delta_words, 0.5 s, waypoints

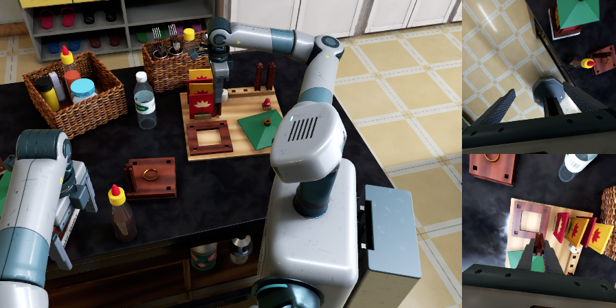R -6 1014 1170, 0 100 2, -18 -2 98, 23. L -285 810 487, 0 100 0, 16 0 99, 128. Base. Camera 1188, 3 75 67, 100 -4 0

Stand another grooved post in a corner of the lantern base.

R left 98 down 1 near 187 tipnear 1 cw 3 close 23 L right 0 tipaway 0 B500500500
